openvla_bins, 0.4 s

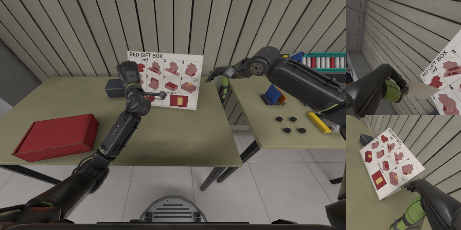R 198 -126 579, -6 56 83, -43 -76 48, 96, tips 15 -12 123, 21 106 124, 4 106 125, -13 107 122, -28 105 102. L -193 -195 554, -45 -32 83, 2 93 37, 0, tips 15 -39 123, 21 -49 125, 5 -51 124, -13 -47 121, -27 -50 110. Base. Head 0 49. Camera 1332, -1 -66 -75

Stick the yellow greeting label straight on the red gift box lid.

125 128 127 128 129 128 255 128 128 128 128 128 128 128 128 128 128 128 128 128 128 128 125 129 128 128 128 128 1 128 128 128 128 128 128 128 128 128 128 128 128 128 128 128 111 188 140 128 128
